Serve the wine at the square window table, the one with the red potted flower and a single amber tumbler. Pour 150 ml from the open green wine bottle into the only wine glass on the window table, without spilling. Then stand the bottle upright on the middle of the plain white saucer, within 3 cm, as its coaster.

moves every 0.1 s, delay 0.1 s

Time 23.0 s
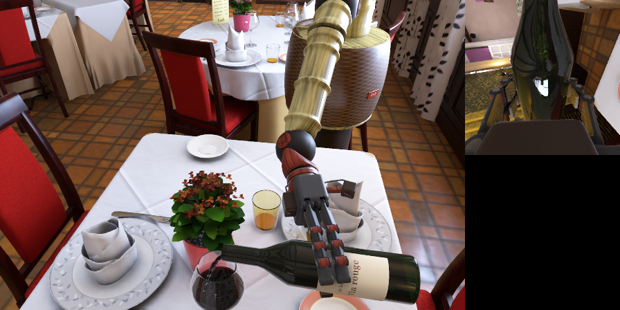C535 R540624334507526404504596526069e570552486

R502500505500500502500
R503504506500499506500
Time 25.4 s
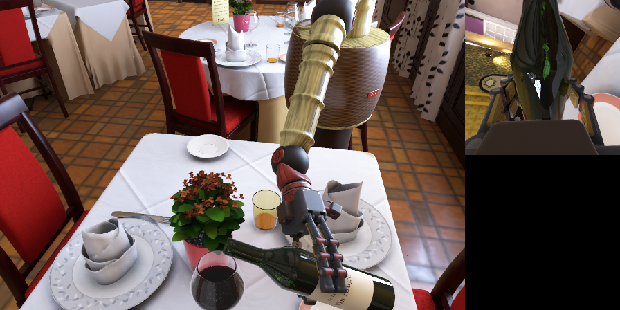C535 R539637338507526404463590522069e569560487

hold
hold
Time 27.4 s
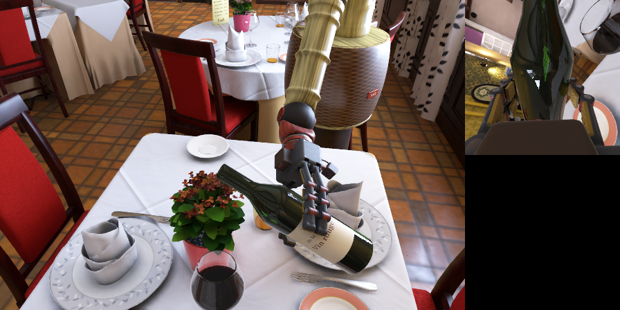C535 R531618358488526404453583529069e570530495

R488478552502508510500
R488483553503508510500
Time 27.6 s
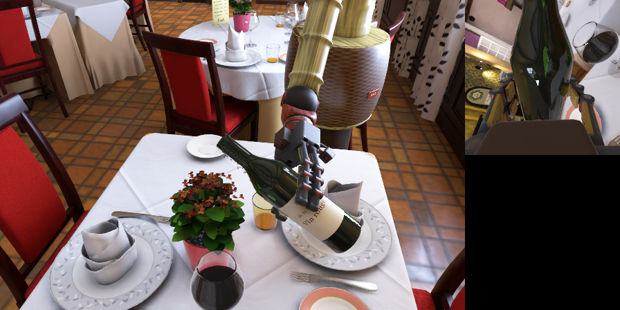C535 R529613368481526405448579532069e572520500

R488486554503507511500
R487491555504507511500
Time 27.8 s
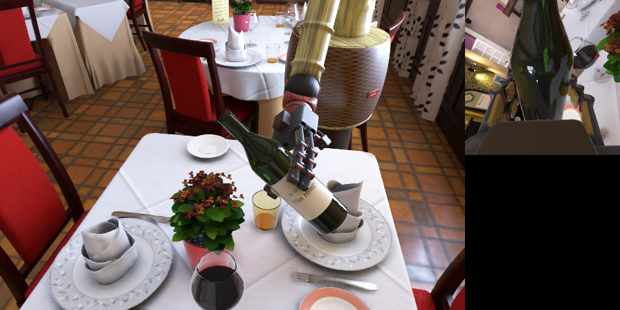C535 R526610379474526407443574537069e573512505

R486494556504508511500
R485497556505508512500
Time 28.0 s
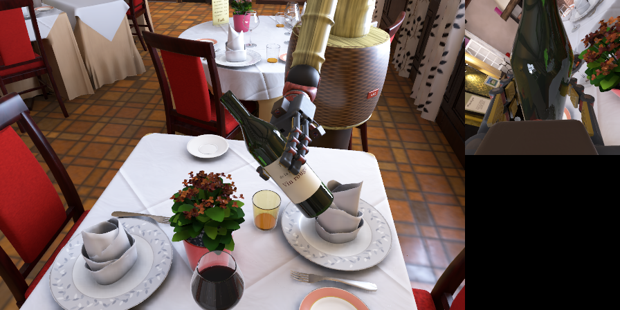C535 R524608390467526409439567542069e574507510

R484500555505508512500
R483503555506508511500
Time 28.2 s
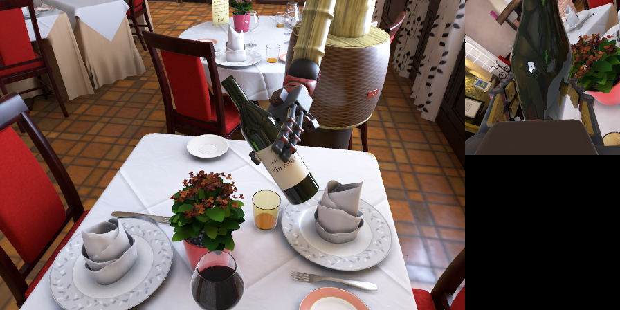C535 R521608402460526412435559548069e575503514

R482505555506509510500
R481506555507509510500
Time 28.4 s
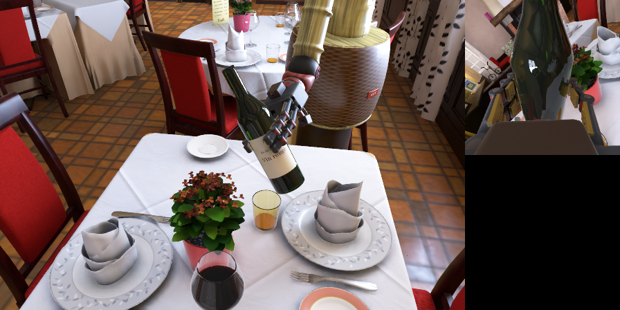C535 R518609410454526415434554552069e575500517

R481508554507509510500
R481509553507509509500
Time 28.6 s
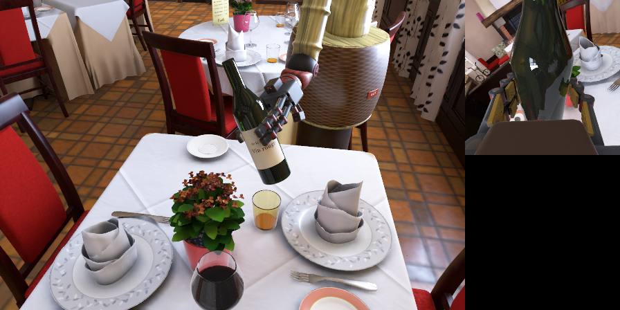C535 R513611424446527420433544560069e574499520

R480511553507509509500
R479511553507509508500
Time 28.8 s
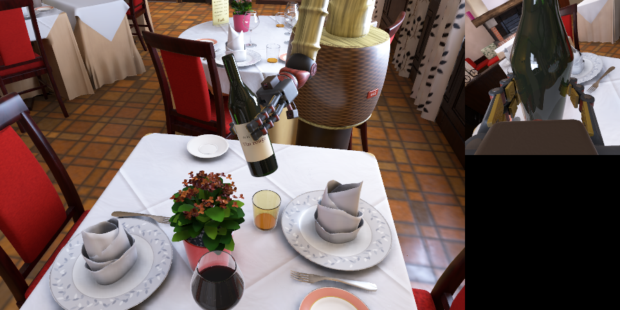C535 R509613435439527425434536566069e573499523

R479513554508509507500
R479512553507510506500
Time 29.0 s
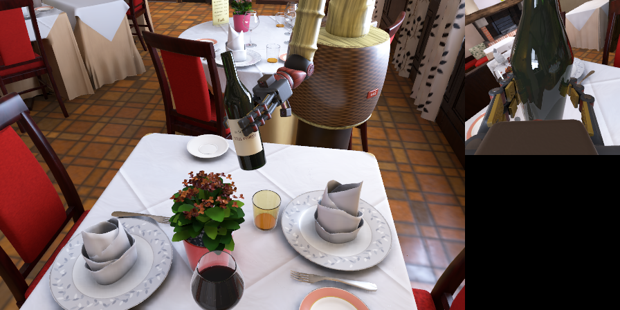C535 R505616445433526431436528572069e572499525

R478513553507511506500
R478513552507511505500
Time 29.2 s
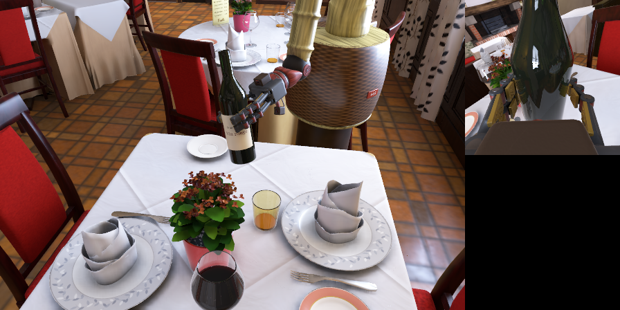C535 R500619456427526437440521578069e570500526

R478514552507511504500
R479515552506511504500
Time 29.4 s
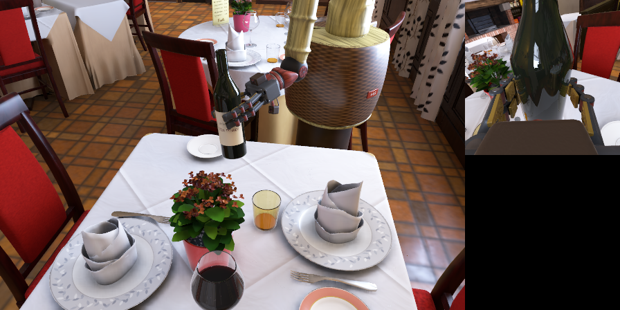C535 R496622466422527444446515583069e567502528

R478515552506511504500
R478517552506512502500
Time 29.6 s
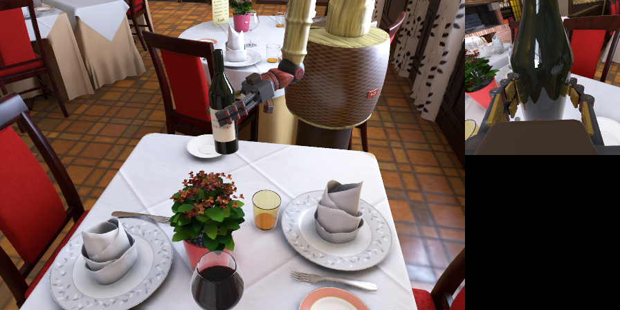C535 R491625477417526451452509587069e564504529

R478517551505513501500
R479518550504513501500
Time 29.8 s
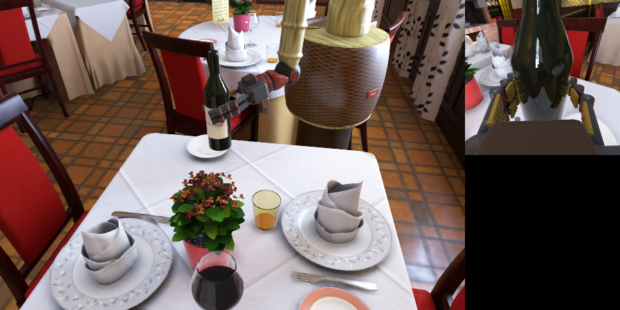C535 R486629487413526459459505591069e561507530

R481521548503513501500
R485522541502511500500
